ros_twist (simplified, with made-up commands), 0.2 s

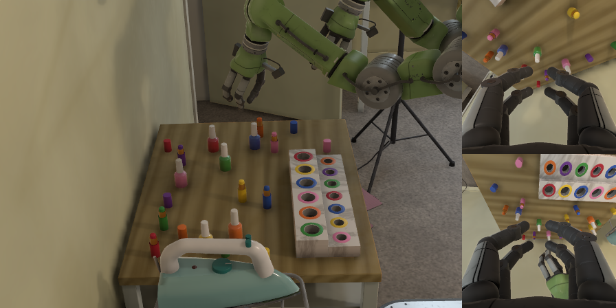R 395 -159 292, 42 3 -90, -8 100 -1, 23, tips 18 -21 146, 18 18 146, -18 18 146, -18 -18 146. L 598 -101 235, 26 -18 -95, 56 83 0, 20, tips 18 19 146, 18 -17 146, -18 -17 146, -18 17 146. Base. Camera 530 1343 946, 6 -85 -52, -100 -4 -5

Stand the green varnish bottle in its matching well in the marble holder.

right_twist: {linear: {x: 0.000, y: 0.000, z: 0.000}, angular: {x: 0.00, y: 0.00, z: 0.00}}
right_gripper: {position: 0.024}
right_thumb: {thumb_x: 0.000, thumb_y: 0.000, thumb_z: 0.000}
right_index: {index_x: 0.000, index_y: 0.000, index_z: 0.000}
right_middle: {middle_x: 0.000, middle_y: 0.000, middle_z: 0.000}
right_ring: {ring_x: 0.000, ring_y: 0.000, ring_z: 0.000}
left_twist: {linear: {x: 0.157, y: -0.113, z: 0.051}, angular: {x: -0.10, y: -0.22, z: 0.99}}
left_gripper: {position: 0.025}
left_thumb: {thumb_x: 0.000, thumb_y: 0.000, thumb_z: 0.000}
left_index: {index_x: 0.000, index_y: 0.000, index_z: 0.000}
left_middle: {middle_x: 0.000, middle_y: 0.000, middle_z: 0.000}
left_ring: {ring_x: 0.000, ring_y: 0.000, ring_z: 0.000}
cmd_vel: {linear: {x: 0.000, y: 0.000}, angular: {z: 0.00}}
